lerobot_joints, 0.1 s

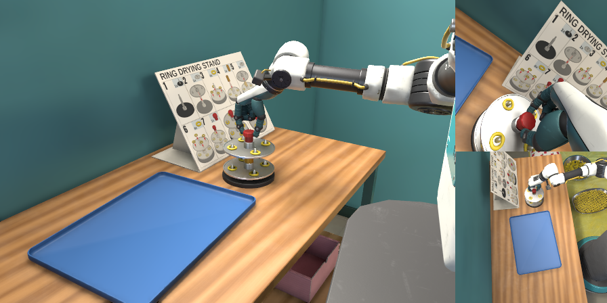R joints 4 64 93 50 -58 25, 470 -562 133, 1 0 -100, 95 -31 1, 14, tips 13 27 124, 17 68 125, 6 45 69, -10 41 62, -22 41 55. Torso joints 356. Base. Camera 137 380 502, 36 -85 -39, -92 -39 0
{"j1.pos": 3.7, "j2.pos": 64.4, "j3.pos": 93.4, "j4.pos": 50.3, "j5.pos": -58.4, "j6.pos": 24.8, "grip.pos": 14, "thumb_x.pos": 13.2, "thumb_y.pos": 27.4, "thumb_z.pos": 124.2, "index_x.pos": 17.4, "index_y.pos": 67.8, "index_z.pos": 125.3, "middle_x.pos": 6.5, "middle_y.pos": 44.7, "middle_z.pos": 69.5, "ring_x.pos": -9.6, "ring_y.pos": 41.3, "ring_z.pos": 61.8, "little_x.pos": -21.5, "little_y.pos": 40.6, "little_z.pos": 55.4, "t1.pos": 355.6, "forward.pos": 0.0, "left.pos": 0.0, "turn_left.pos": 0.0}

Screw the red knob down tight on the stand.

{"j1.pos": 3.7, "j2.pos": 64.5, "j3.pos": 93.4, "j4.pos": 50.3, "j5.pos": -58.5, "j6.pos": 24.9, "grip.pos": 13, "thumb_x.pos": 17.7, "thumb_y.pos": 26.4, "thumb_z.pos": 124.2, "index_x.pos": 14.6, "index_y.pos": 68.7, "index_z.pos": 125.3, "middle_x.pos": 6.5, "middle_y.pos": 44.7, "middle_z.pos": 68.7, "ring_x.pos": -9.7, "ring_y.pos": 41.7, "ring_z.pos": 61.4, "little_x.pos": -21.1, "little_y.pos": 40.6, "little_z.pos": 55.0, "t1.pos": 355.6, "forward.pos": 0.0, "left.pos": -0.1, "turn_left.pos": 0.0}
